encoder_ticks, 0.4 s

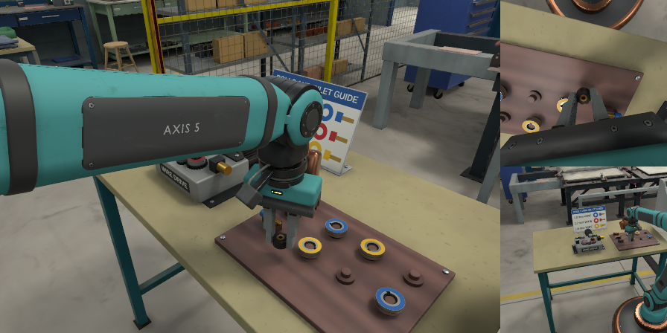R joints -15 -19 123 0 75 -19, 444 101 45, 0 0 -100, -56 83 0, 25. Camera 174 -250 443, 45 74 -51, 85 -53 -2
1880,1836,3453,2049,2902,1827,25

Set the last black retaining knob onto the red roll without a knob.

1793,1845,3393,2048,2953,1547,0
